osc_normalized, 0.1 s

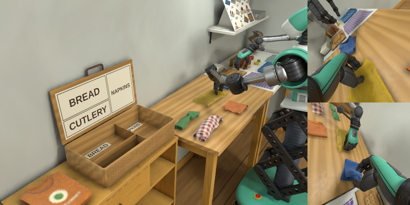R 459 -289 944, 2 1 -100, 70 71 2, 31, tips 15 24 124, 21 69 126, 4 70 125, -12 70 121, -27 72 109. L 523 -71 815, 0 2 -100, 11 99 2, 22, tips 15 -28 124, 21 -68 125, 4 -63 125, -13 -58 122, -28 -62 109. Base. Camera -218 1688 1712, 53 -71 -46, -80 -59 0

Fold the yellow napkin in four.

[0.000, 0.000, 0.000, 0.000, 0.000, 0.000, 0.37, 0.000, 0.000, 0.000, 0.000, 0.000, 0.000, 0.000, 0.000, 0.000, 0.000, 0.000, 0.000, 0.000, 0.000, 0.000, 0.000, 0.000, 0.000, 0.000, 0.000, 0.000, 0.67, -0.001, -0.007, 0.000, 0.000, 0.000, 0.000, 0.000, 0.008, 0.000, 0.000, 0.012, 0.000, 0.000, 0.010, 0.000, 0.000, 0.000, 0.000]
